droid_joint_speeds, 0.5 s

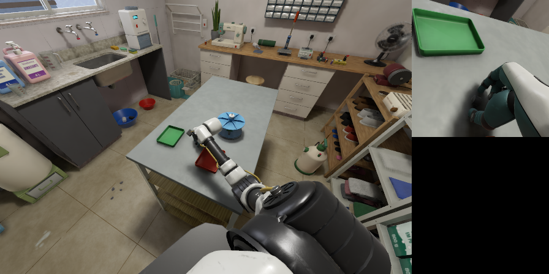R joints 18 22 87 20 -67 15, 545 -368 855, 3 14 -99, 97 -23 0, 19, tips 15 23 124, 15 71 125, 7 43 73, -10 40 63, -21 39 58. Torso joints 389. Base. Head -38 45. Camera 63 -54 1493, 55 -43 -72, -61 -79 1

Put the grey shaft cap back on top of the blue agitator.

[0.05, -0.13, 0.03, -0.35, -0.13, -0.07, 0.81, 0.000, 0.003, 0.000, 0.000, -0.002, 0.000, 0.000, 0.000, 0.000, 0.000, 0.000, 0.005, 0.000, 0.000, 0.000, 0.000, 0.000, 0.000, 0.000, 0.00, 0.00]
